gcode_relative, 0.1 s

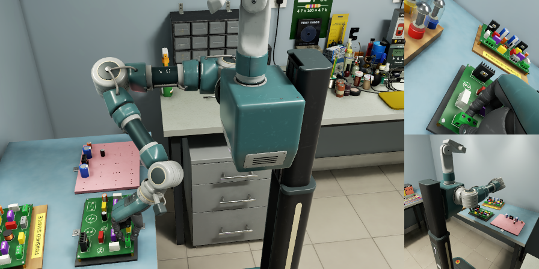R 391 89 37, 6 5 -100, 100 -2 6, 1, tips 16 35 124, 17 58 125, 6 45 63, -11 43 56, -22 42 51. Base. Camera 295 856 885, -12 -82 -56, -99 14 0

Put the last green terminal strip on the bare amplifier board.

G91 G1 X0.0 Y0.0 Z0.0 A0.0 B0.0 C0.0 S0.0
